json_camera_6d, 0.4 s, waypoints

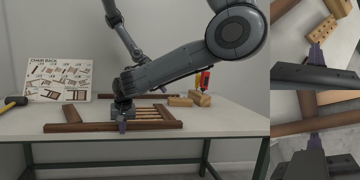R -54 167 668, -7 86 50, 99 0 14, 0. L 189 2 1028, 60 77 19, 55 -23 -80, 0. Base. Camera 349, 4 -97 -25
{"right": {"position": [-0.054, 0.167, 0.668], "rotation": [-0.117, -0.503, 0.856, 0.991, 0.002, 0.137], "gripper": 0.000}, "left": {"position": [0.189, 0.002, 1.028], "rotation": [0.576, -0.590, 0.566, 0.553, -0.230, -0.801], "gripper": 0.000}, "base": [0.000, 0.000, 0.000]}

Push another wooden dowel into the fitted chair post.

{"right": {"position": [-0.127, 0.166, 0.657], "rotation": [-0.117, -0.503, 0.856, 0.991, 0.002, 0.137], "gripper": 0.005}, "left": {"position": [0.204, -0.003, 1.033], "rotation": [0.555, -0.815, 0.168, 0.287, -0.002, -0.958], "gripper": 0.028}, "base": [0.000, 0.000, 0.000]}
